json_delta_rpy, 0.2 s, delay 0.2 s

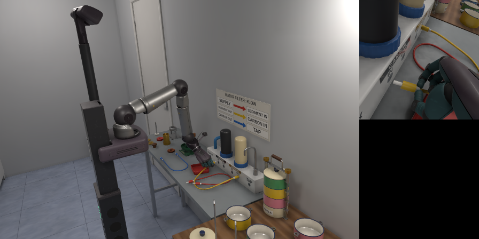R 548 -4 845, 36 1 -93, 1 -100 -1, 0, tips 17 37 106, 20 54 108, 7 45 63, -10 43 56, -22 42 51. Base. Camera -213 -1380 1701, 37 87 -32, 91 -41 -9

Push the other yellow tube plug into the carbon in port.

{}
